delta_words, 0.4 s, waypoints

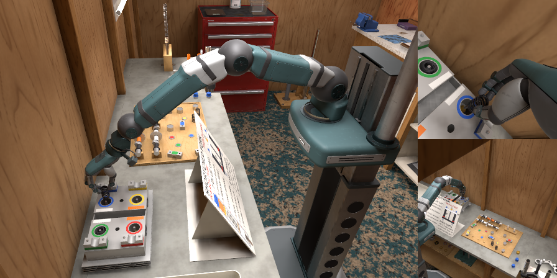R -320 704 713, 1 100 1, -97 1 -25, 18, tips 15 29 124, 24 61 125, 7 62 125. Base. Camera 846, 1 58 81, 100 -2 0

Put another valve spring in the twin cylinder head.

R left 1 down 1 near 2 tipaway 0 close 14t501512497i499494498m500496499 B501500501
